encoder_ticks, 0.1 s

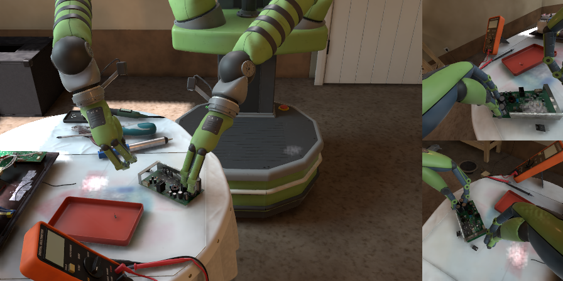R joints 28 69 43 55 -46 53 2, 789 -275 59, -35 25 -90, 93 21 -30, 0, tips 14 40 145, 24 44 144, 6 45 146. L joints -12 79 16 51 -63 21 49, 843 -126 41, 3 -24 -97, -98 20 -8, 24, tips 15 -19 147, 24 -55 146, 6 -61 143. Torso joints 275. Camera 1600 -34 604, -85 -6 -52, -6 100 -2
2372,2833,2536,2669,1529,2654,2075,0,14,40,145,24,44,144,6,45,146,1910,2953,2228,2626,1334,2292,2605,24,15,-19,147,24,-55,146,6,-61,143,275

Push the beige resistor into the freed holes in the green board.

2374,2794,2520,2748,1501,2583,2112,0,16,47,144,22,38,141,5,39,142,1910,2955,2226,2627,1333,2288,2607,8,20,-57,144,17,-24,129,6,-48,137,275
